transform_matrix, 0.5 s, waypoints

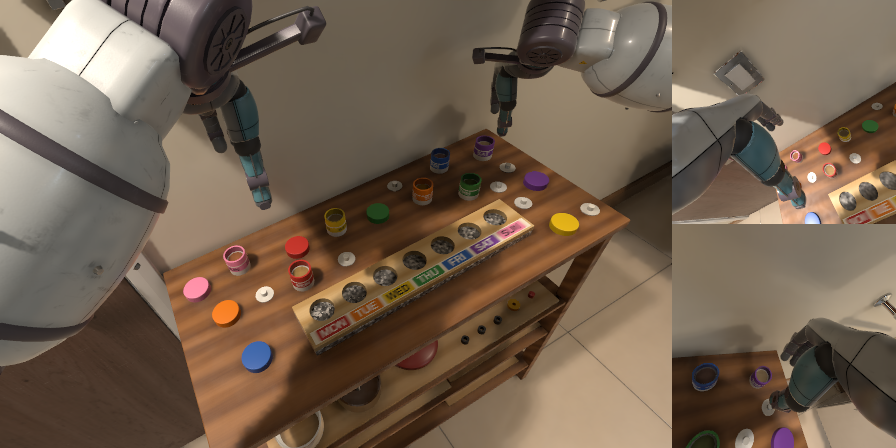R 771 -319 119, -1 -1 -100, 79 -61 0, 61, tips 21 17 153, 30 99 155, 6 99 155. L 677 239 305, 0 0 -100, -100 0 0, 119, tips 22 14 152, 30 -130 154, 6 -130 154. Camera 245 283 609, 65 -23 -73, -45 -89 -11
right matrix: 0.613 0.790 -0.006 0.771 0.790 -0.613 -0.006 -0.319 -0.009 -0.002 -1.000 0.119; gripper: 0.061; thumb: 0.021 0.017 0.153; index: 0.030 0.099 0.155; middle: 0.006 0.099 0.155
left matrix: 0.000 -1.000 0.000 0.677 -1.000 0.000 0.001 0.239 -0.001 0.000 -1.000 0.305; gripper: 0.119; thumb: 0.022 0.014 0.152; index: 0.030 -0.130 0.154; middle: 0.006 -0.130 0.154

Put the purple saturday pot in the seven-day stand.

right matrix: 0.703 0.711 -0.007 0.793 0.711 -0.703 -0.010 -0.311 -0.012 0.002 -1.000 0.076; gripper: 0.056; thumb: 0.021 0.020 0.154; index: 0.030 0.096 0.155; middle: 0.006 0.097 0.155
left matrix: 0.000 -1.000 0.000 0.677 -1.000 0.000 -0.001 0.239 0.001 0.000 -1.000 0.305
